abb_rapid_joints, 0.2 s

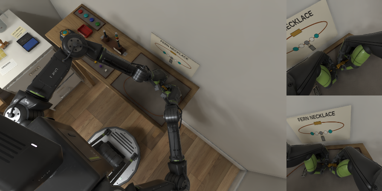R joints 39 34 -48 100 34 -47 79, 565 -63 918, 14 70 -70, 98 -20 0, 0, tips 16 36 124, 19 57 127, 7 45 62, -10 43 56, -22 42 51. L joints 97 13 -122 83 62 -35 88, 569 -31 903, -6 -23 -97, -98 18 2, 0, tips 17 -39 106, 19 -50 107, 7 -45 65, -10 -42 58, -21 -41 52. Torso joints 444. Base. Camera 244 -186 1795, 23 20 -95, 65 -76 -1
T_ROB_R: MoveAbsJ [38.6,34.5,-48.4,100.4,34.4,-47.4,78.9], vmax, fine, tool0;
T_ROB_R: g_MoveTo 0.2;
T_ROB_R: Set_thumb [15.5,36.1,124.4];
T_ROB_R: Set_index [18.7,57.1,126.6];
T_ROB_R: Set_middle [6.6,45.5,62.1];
T_ROB_R: Set_ring [-9.8,42.8,55.8];
T_ROB_R: Set_little [-21.7,41.7,50.7];
T_ROB_L: MoveAbsJ [97.5,12.7,-122.5,83.3,61.9,-35.3,88.1], vmax, fine, tool0;
T_ROB_L: g_MoveTo 0.0;
T_ROB_L: Set_thumb [17.3,-39.4,106.3];
T_ROB_L: Set_index [19.4,-49.9,106.9];
T_ROB_L: Set_middle [6.7,-44.8,65.0];
T_ROB_L: Set_ring [-9.9,-42.1,57.7];
T_ROB_L: Set_little [-21.4,-41.5,51.9];
Set_torso [443.7];
Set_base [0.0,0.0,0.0];

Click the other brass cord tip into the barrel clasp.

T_ROB_R: MoveAbsJ [38.5,34.4,-48.4,100.3,34.3,-47.4,78.8], vmax, fine, tool0;
T_ROB_R: g_MoveTo 0.0;
T_ROB_R: Set_thumb [17.4,57.7,116.3];
T_ROB_R: Set_index [19.7,33.3,116.2];
T_ROB_R: Set_ring [-9.9,43.0,55.7];
T_ROB_R: Set_little [-22.1,41.7,50.6];
T_ROB_L: MoveAbsJ [97.4,12.7,-122.5,83.2,62.0,-35.3,88.0], vmax, fine, tool0;
T_ROB_L: Set_thumb [18.3,-45.9,102.7];
T_ROB_L: Set_index [20.0,-46.1,104.9];
T_ROB_L: Set_middle [6.7,-44.9,64.8];
T_ROB_L: Set_ring [-10.0,-42.0,57.7];
T_ROB_L: Set_little [-21.0,-41.5,52.1];
